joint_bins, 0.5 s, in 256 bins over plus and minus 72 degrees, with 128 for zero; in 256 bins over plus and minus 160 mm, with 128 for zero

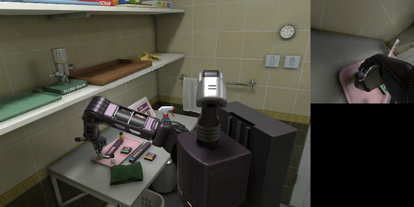R joints 118 26 133 87 -13 19 -97, 334 -601 903, 0 0 -100, -37 -93 0, 27, tips 13 20 104, 20 59 105, 6 59 105, -8 34 49, -18 34 44. Torso joints 642. Base. Camera 368 444 1564, -32 -87 -37, -93 36 -4

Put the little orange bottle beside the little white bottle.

141 137 121 129 120 124 117 91 128 127 128 128 128 128 128 128 128 128 128 129 128 127 130 128 128 128 128
